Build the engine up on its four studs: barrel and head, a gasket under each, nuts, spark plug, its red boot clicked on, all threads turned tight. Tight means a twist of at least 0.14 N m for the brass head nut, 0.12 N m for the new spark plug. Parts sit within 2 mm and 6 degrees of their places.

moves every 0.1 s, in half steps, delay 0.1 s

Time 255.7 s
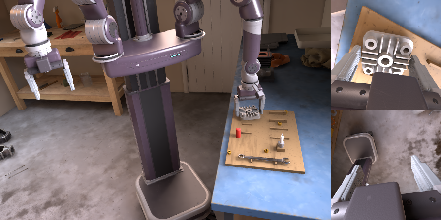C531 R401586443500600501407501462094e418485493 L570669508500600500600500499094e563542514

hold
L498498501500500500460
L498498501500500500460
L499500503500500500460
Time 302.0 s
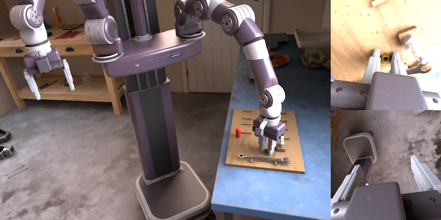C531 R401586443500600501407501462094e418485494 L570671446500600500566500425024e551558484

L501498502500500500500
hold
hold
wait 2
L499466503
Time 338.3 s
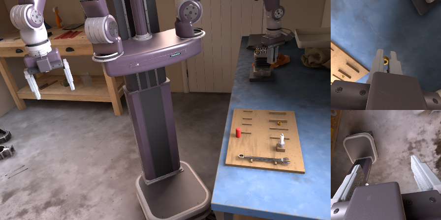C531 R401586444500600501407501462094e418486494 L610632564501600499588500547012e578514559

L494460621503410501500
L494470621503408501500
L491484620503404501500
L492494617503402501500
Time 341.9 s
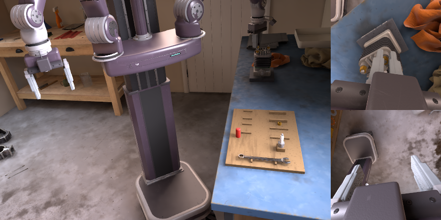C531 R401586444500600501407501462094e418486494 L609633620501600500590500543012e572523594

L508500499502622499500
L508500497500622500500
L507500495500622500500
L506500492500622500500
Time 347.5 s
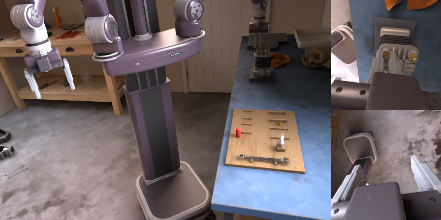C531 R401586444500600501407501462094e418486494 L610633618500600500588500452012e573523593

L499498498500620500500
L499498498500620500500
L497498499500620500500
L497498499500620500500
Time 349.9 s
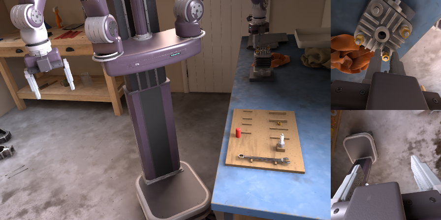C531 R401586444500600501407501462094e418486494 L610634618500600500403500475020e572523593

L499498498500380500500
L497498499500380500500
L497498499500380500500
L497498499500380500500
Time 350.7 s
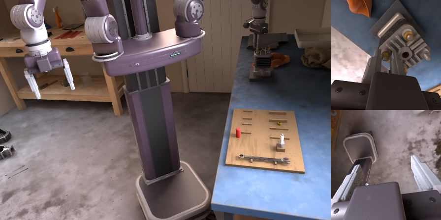C531 R401586444500600501407501462094e418486494 L610633618501600500541500409020e572523593

L497498499500380500500
L497498499500380500500
L499500498500380500500
L499500498500380500500
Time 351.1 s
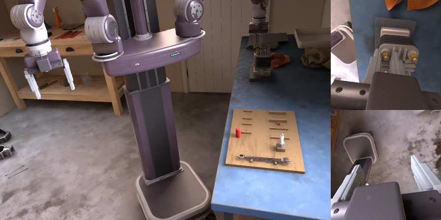C531 R401586444500600501407501462094e418486494 L610633618500600500596500473020e572523593

L497498499500380500500
L497498499500380500500
Re500502500 L497498499500380500500e504494505
L499498498500382500500
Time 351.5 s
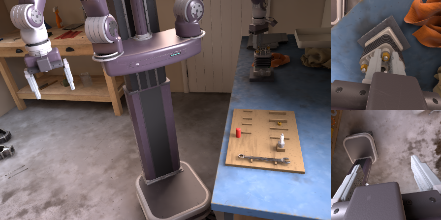C531 R401586444500600501407501462094e418486494 L610634618500600500582500557020e572523593

L500498500502398499480
L500498500502478499500
L497498499500564500500
L499498498500610500500
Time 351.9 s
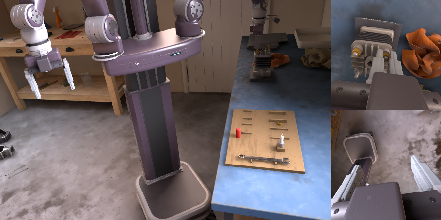C531 R401586444500600501407501462094e419486494 L610634618500600500537500593012e573523593

L499498498500620500500
L499498498500620500500
L499498498500620500500
L499498498500620500500
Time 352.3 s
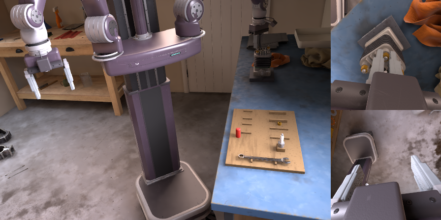C531 R401586444500600501407501462094e419486494 L610634618500600500593500535012e573523593

L499498498500620500500
L499498498498620501500
L499498498498620501500
L499498498500618500500
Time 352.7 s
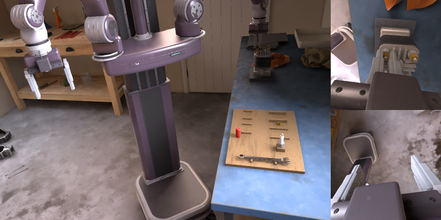C531 R401586444500600501407501462094e419486494 L610634618500600500587500451012e573523593

L499498498500618500500
L499498498500620500500
L499498498500620500500
L499498498500620500500
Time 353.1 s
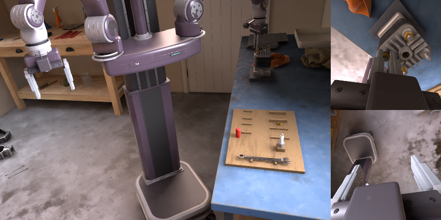C531 R401586444500600501407501462094e419486494 L610634618500600500519500402012e573523593

L499498498499620498500
L499498498499620498500
L499498498500620500500
L499498498500620500500
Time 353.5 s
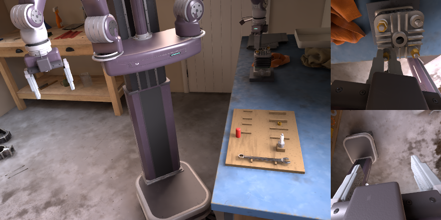C531 R401586444500600501407501462094e419486494 L610634618500600500437500423012e573523593

L499498498500620500500
L499498498500620500500
L499498498500618500500
L499498498500618500500
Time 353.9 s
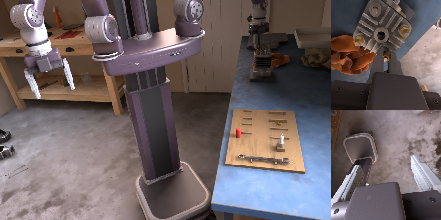C531 R401586444500600501407501462094e419486494 L610634618500600500400500499012e573523593

L499498498500612500500
L499498498500572500500
L499498498500528500500
hold
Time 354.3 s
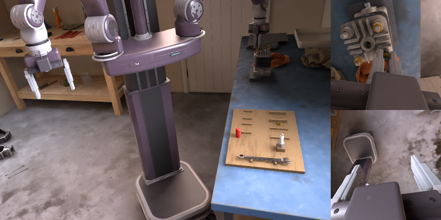C531 R401586444500600501407501462094e419486494 L610634618500600500425500566012e573523593

hold
L499498498500450500510
L499498498500402500508
L499498498500382500500
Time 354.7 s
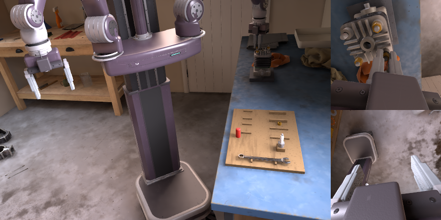C531 R401586444500600501407501462094e419486494 L610634618500600500418500558012e573523593

L497498499500380500500
L497498499500380500500
L497498499500380500500
L497498499500380500500
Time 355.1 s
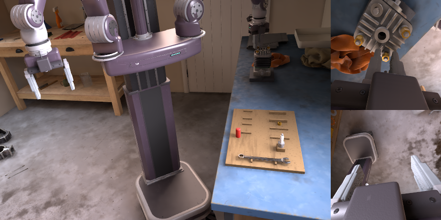C531 R401586444500600501407501462094e419486494 L610634618500600500403500475020e573523593

L497498499500380500500
L500498500500380500500
L500498500500382500500
L499498498500382500500
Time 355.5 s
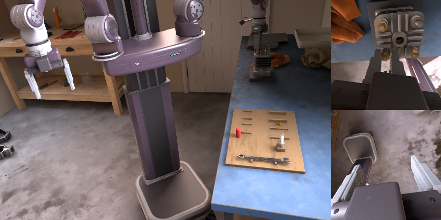C531 R401586444500600501407501462094e419486494 L610634618501600500457500410020e572523593

L497498499500380500500
L497498499500380500500
L499498498500380500500
L499498498500380500500
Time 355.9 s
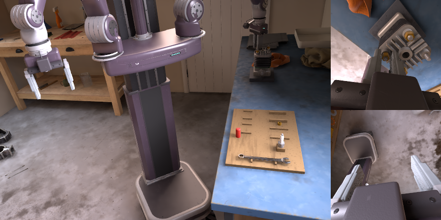C531 R401586444500600501407501462094e419486494 L610634618501600500541500409020e572523593

L500498500500380500500
L498498501500380500500
L497498499500380500500
L497498499500380500500
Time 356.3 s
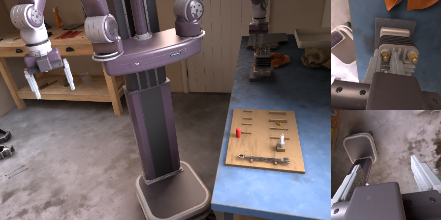C531 R401586444500600501407501462094e419486494 L610634618500600500596500473020e572524593

L499498498500380500500
L499498498500380500500
L499498498500382500500
L497498499500382500500
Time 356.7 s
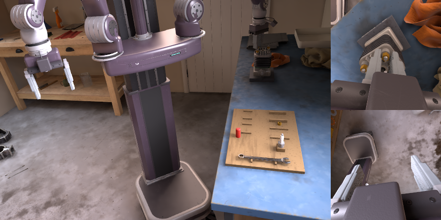C531 R401586444500600501407501462094e419486494 L610634618500600500582500557020e573524593

L497498499500396500480
L498498501500476500500
L497498499500564500500
L499498498500610500500
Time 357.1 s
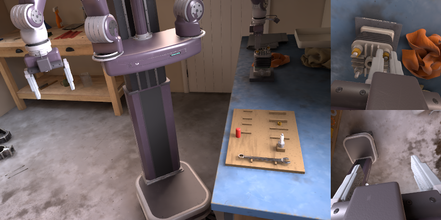C531 R401586444500600501407501462094e419486494 L610634618500600500537500593013e572524593

L499498498500620500500
Re500502500 L499498498499622498500e503494503
L499498498499620498500
L499498498500620500500
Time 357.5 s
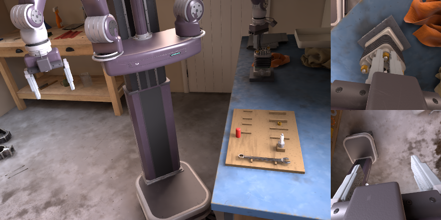C531 R401586444500600501407501462094e419486494 L610634618500600500594500535013e573523593

L497498499500620500500
L499498498500620500500
L499498498500620500500
L499498498500620500500
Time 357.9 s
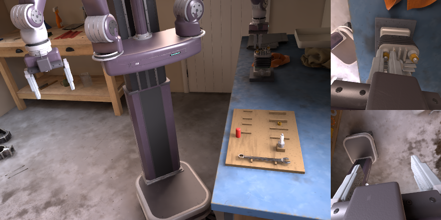C531 R401586444500600501407501462094e419486495 L610634618500600500587499451012e573523593

L499498498500618500500
L499498498500618500500
L499498498499620498500
L499498498499620498500
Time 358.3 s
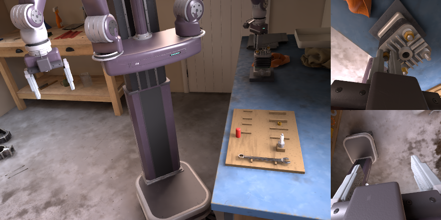C531 R401586444500600501407501462094e419486495 L610634618500600500519500402012e573523593

L499498498500620500500
L499498498500620500500
L499498498500620500500
L499498498500620500500
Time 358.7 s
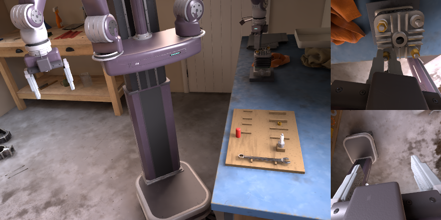C531 R401586444500600501407501462094e419486495 L610634618500600500437500423012e573523593

L499498498500620500500
L499498498499620498500
L499498498499618498500
L499498498499618498500
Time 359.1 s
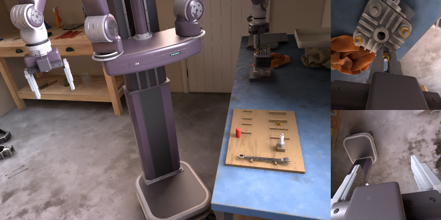C531 R401586444500600501407501462094e419486495 L610634618500600500400500499012e573524593

L499498498500612500500
L499498498500572500500
L499498498500528500500
hold
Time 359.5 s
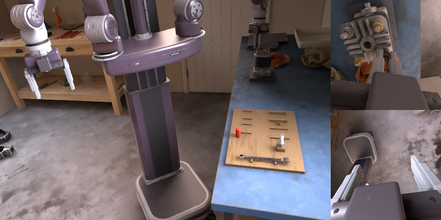C531 R401586444500600501407501462094e419486495 L610634618500600500425500566012e573524593

hold
L499498498500450500510
L499498498500402500508
L499498498500382500500
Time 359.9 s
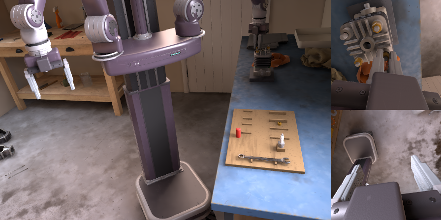C531 R401586444500600501407501462094e419486495 L610634618500600500418500558012e573524593

L497498499500380500500
L497498499502380499500
L497498499502380499500
L499498498500380500500
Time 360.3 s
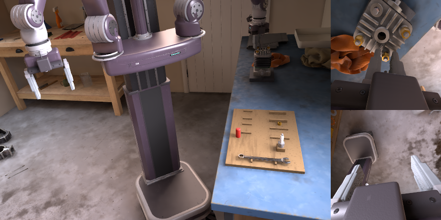C531 R401586444500600501407501462094e419486495 L610634618500600500403500475020e573524593

L500498500500380500500
L498498501500380500500
L497498499500382500500
L497498499500382500500
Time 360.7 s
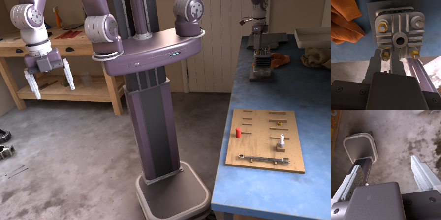C531 R401586444500600501407501462094e419486495 L610634618500600500457500410020e573524593

L499498498500380500500
L499498498500380500500
L499498498500380500500
L500498500500380500500
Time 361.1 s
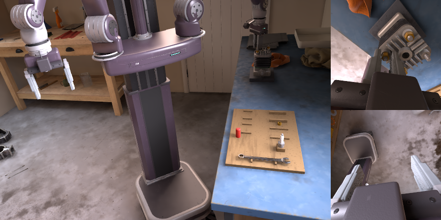C531 R401586444500600501407501462094e419486495 L610634618500600500541500409020e573524593

L498498501500380500500
L497498499500380500500
L497498499500380500500
L499498498500380500500
